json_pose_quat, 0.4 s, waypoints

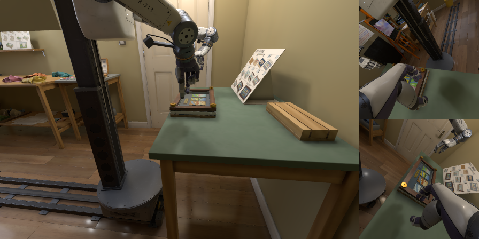R 349 -303 932, 0 0 -100, 25 97 0, 50, tips 15 14 124, 24 79 125, 6 79 126, -10 41 66, -21 39 59. L 483 203 958, 0 1 -100, 83 55 0, 50, tips 15 -14 124, 24 -79 125, 6 -79 125, -10 -41 66, -21 -39 60. Base. Camera 302 -887 1078, 4 92 -40, 100 -6 -3
{"right": {"position": [0.349, -0.303, 0.932], "rotation": [0.001, -0.124, -0.992, -0.001], "gripper": 0.050, "thumb": [0.015, 0.014, 0.124], "index": [0.024, 0.079, 0.125], "middle": [0.006, 0.079, 0.126], "ring": [-0.010, 0.041, 0.066], "little": [-0.021, 0.039, 0.059]}, "left": {"position": [0.483, 0.203, 0.958], "rotation": [0.002, -0.473, -0.881, -0.003], "gripper": 0.050, "thumb": [0.015, -0.014, 0.124], "index": [0.024, -0.079, 0.125], "middle": [0.006, -0.079, 0.125], "ring": [-0.010, -0.041, 0.066], "little": [-0.021, -0.039, 0.060]}, "base": [0.000, 0.000, 0.000]}

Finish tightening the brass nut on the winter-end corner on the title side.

{"done": true}
